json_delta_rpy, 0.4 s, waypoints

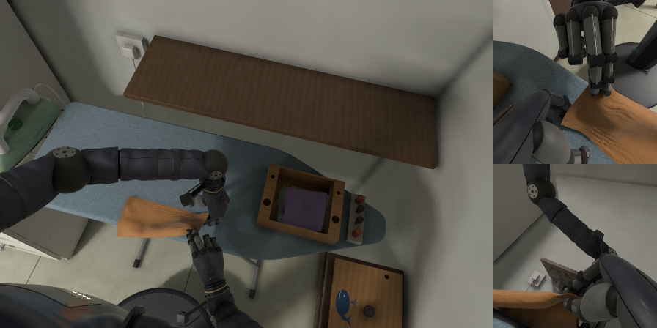R 346 -114 950, 80 54 -25, 21 13 97, 0, tips 16 38 125, 23 51 126, 8 50 126, -10 43 56, -22 42 51. L 422 -104 914, 3 56 -83, 42 75 51, 40, tips 15 -20 124, 23 -74 125, 6 -75 125, -10 -40 66, -21 -39 60. Base. Camera 120 -253 1833, 47 5 -88, 22 -97 7

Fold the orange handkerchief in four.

{"right": {"position": {"x": 0.2, "y": 0.0, "z": 0.0}, "thumb": {"thumb_x": 2.6, "thumb_y": 26.7, "thumb_z": -11.7}, "index": {"index_x": -3.3, "index_y": -12.8, "index_z": -5.6}, "middle": {"middle_x": -3.2, "middle_y": -13.3, "middle_z": -7.5}, "ring": {"ring_x": -0.4, "ring_y": -0.4, "ring_z": 0.2}, "little": {"little_x": 0.5, "little_y": -0.4, "little_z": 0.3}}, "left": {"position": {"x": -2.1, "y": -3.8, "z": -2.1}, "grip": 0.30, "thumb": {"thumb_x": 0.1, "thumb_y": -5.1, "thumb_z": 0.0}, "index": {"index_x": 0.0, "index_y": 6.6, "index_z": 0.0}, "middle": {"middle_x": 0.0, "middle_y": 6.5, "middle_z": 0.0}, "little": {"little_x": 0.5, "little_y": -0.1, "little_z": -0.5}}}
